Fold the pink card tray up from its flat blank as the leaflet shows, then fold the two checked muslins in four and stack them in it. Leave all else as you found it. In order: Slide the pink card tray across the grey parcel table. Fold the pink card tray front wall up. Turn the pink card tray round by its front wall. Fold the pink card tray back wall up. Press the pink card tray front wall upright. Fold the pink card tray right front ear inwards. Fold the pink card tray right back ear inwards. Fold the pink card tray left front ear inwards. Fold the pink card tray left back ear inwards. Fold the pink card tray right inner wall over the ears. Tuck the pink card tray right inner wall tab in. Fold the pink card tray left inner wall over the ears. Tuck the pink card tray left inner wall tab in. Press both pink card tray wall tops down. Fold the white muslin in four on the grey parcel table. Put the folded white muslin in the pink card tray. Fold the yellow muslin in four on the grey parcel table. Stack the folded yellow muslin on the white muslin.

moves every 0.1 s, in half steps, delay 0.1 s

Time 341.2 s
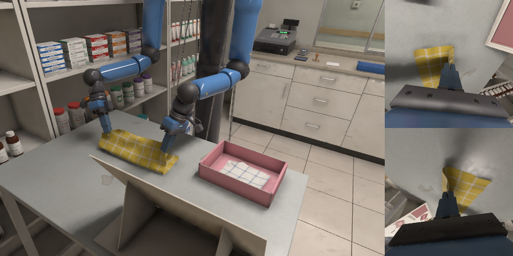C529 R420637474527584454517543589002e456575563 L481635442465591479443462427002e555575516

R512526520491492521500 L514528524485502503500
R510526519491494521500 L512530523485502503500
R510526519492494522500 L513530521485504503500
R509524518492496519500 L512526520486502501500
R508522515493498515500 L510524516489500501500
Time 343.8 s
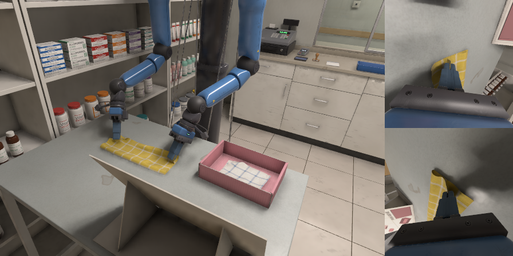C529 R424650481504582443494557582002e466574575 L485650449460582459443442441002e565573523

R500498500
L502498501
R500496503 L503496503
R501496506 L503496503
R499496510 L506496508
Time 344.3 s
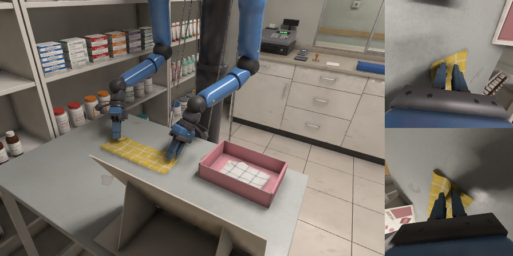C529 R424649481504582443494557582018e466574576 L485649450460582459443442441018e565573524

R498494514 L511494512
R498490522 L516490516
R500486526 L519486518
R500478528 L519478521
R500470528500500500511 L519470521500500500511
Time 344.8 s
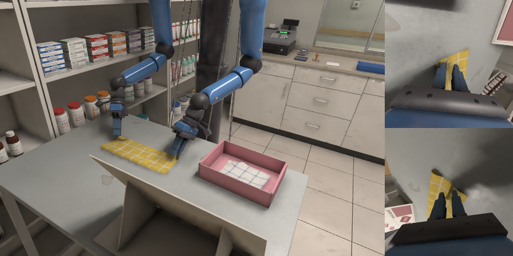C529 R423645487504582443494557582018e470573579 L490645454460582459443442441018e571572528

R499462523 L516462516
R500458516 L511458509
R499472507 L506472505
hold
hold
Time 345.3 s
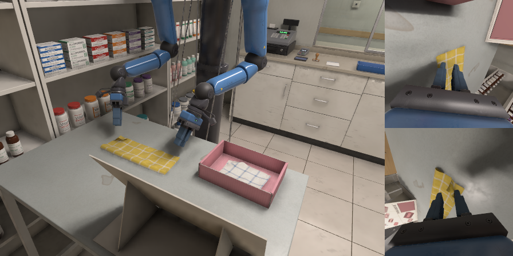C529 R423637491504582443494557582029e474572582 L492637457460582459443442441018e575570531

hold
hold
hold
R499498494502494501500 L496498502503494503500
R499496489506490502503 L495496503506486502503
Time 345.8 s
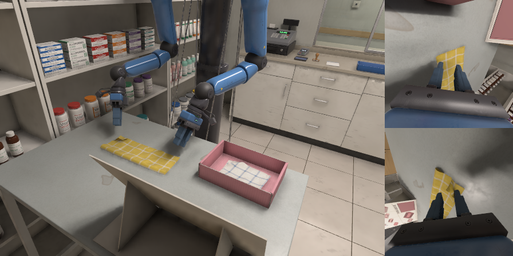C529 R423638491504582443493557582029e473572582 L492638457460582459444442441029e575570531

R500494484509486502500 L491494505509480505500
R499492479512482502505 L488494505511474509500
R498492477513480500500 L488494505511472509500
R499490476512480502500 L486492507511472509504
R501490477512480502500 L488492508512472507500
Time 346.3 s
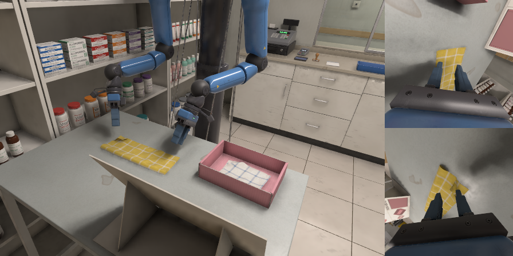C529 R423636486511587452479549585034e466574574 L489636458464583457463445425036e575571527

R501490477512480502504 L489494507512472507500
R499492479513480503500 L488494505511472509500
R499492479513480503500 L486492507511472509504
R501490477512480502500 L488492508514472509500
R501492477513480500504 L488494508514472509500
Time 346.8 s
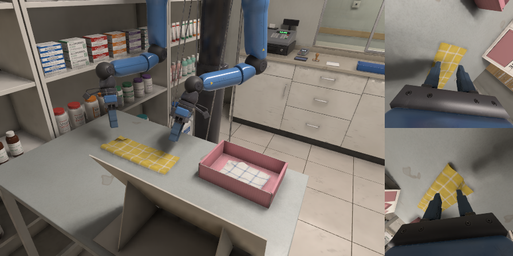C529 R423633479517592466461538584038e458575564 L486634460469585458490453413040e573572523

R499492479512482502500 L488494505512472507500
R501492477512482502500 L488494505512472507500
R505496478512480502500 L485496508511472509500
R511500478512480502500 L482500509511470509503
R515504479512482502500 L480504509514470509500
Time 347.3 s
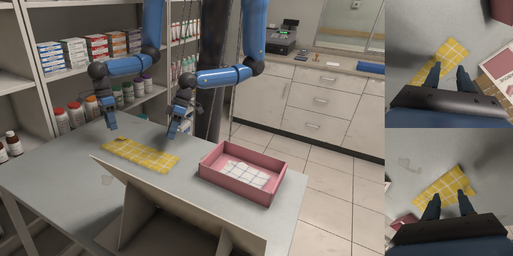C529 R424632473520596480445528579042e452574553 L482633462473587459518463409040e569573520

R515506479513480503500 L480506509514470509500
R515506479512480502500 L480506509512472507500
R515506479512482502500 L479504506512472510500
R515506482512482502500 L478504508512470510500
R517504480512482502500 L480506509512470507500
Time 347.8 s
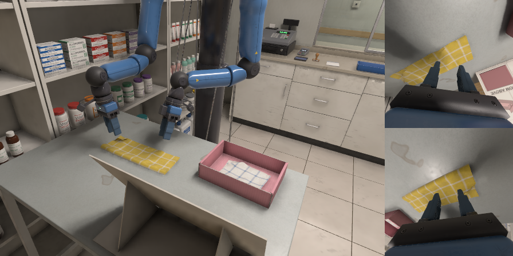C529 R428634467520598496431518570042e448571542 L476634464476590463547477415043e563574516

R515504479512482502500 L480504509514470509500
R515506479512480502500 L480506509514470509500
R515506479512480502500 L478504508511470509500
R518506478512482502500 L480506509511472509500
R524512481509486502500 L477512509511476509500
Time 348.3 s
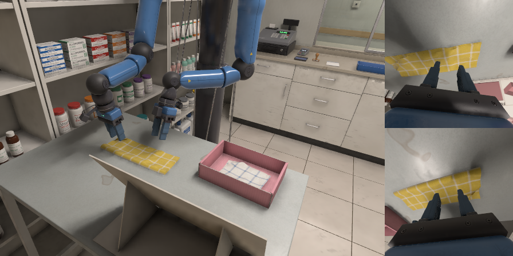C529 R433636461518598511419509557042e447567529 L470636467479592467571491431043e556575514

R530520483504490501500 L474520510511480506500
R534524484503492500500 L471522510507484504500
R535524483503494500500 L471522513506484505500
R535526483504496501500 L470524511506484505500
R535526483502496501500 L471524510506486505500
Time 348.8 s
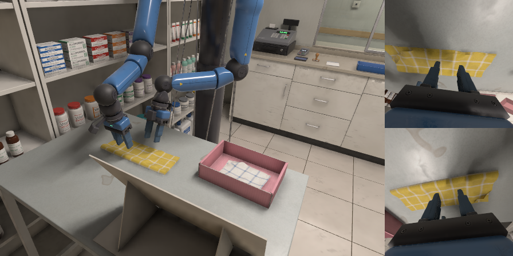C529 R442642456516597517414505550042e449562520 L462642470480593471583501445043e549575511

R530520486502496501500 L477518509505490504500
R520514491 L484512507503492503500
R511506496500498500500 L492506504
L499502502
hold
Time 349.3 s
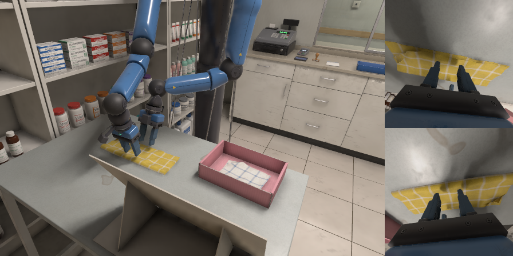C529 R448646454515597519412504548042e451560516 L458646471480594472587504452043e545575510

hold
R500504500 L502504501
R500510500502500501500 L502510501500500497500
R500516500502500504500 L502518501498500496500
R501520498503500505500 L500520503498500496500
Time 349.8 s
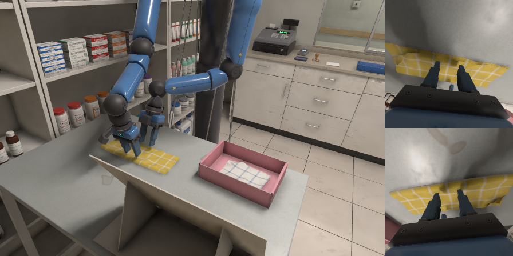C529 R448648454513597520412502548042e451559515 L458648471481594471587502452043e544575510

R502518501502500504500 L502518504498500496500
R502512501500500503500 L502512504
L502506504
L502502501
hold
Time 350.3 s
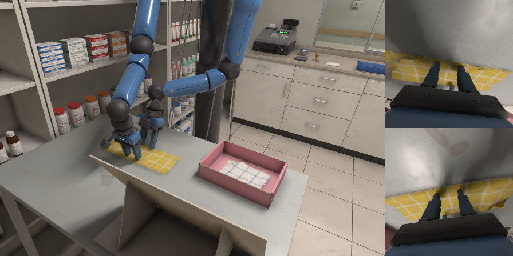C529 R448651454511597521412500548042e451557512 L458651472483594470587500452043e542574509

hold
hold
R500502500
R502504501 L500502500
R502504501 L498504499
R502504501 L498504499
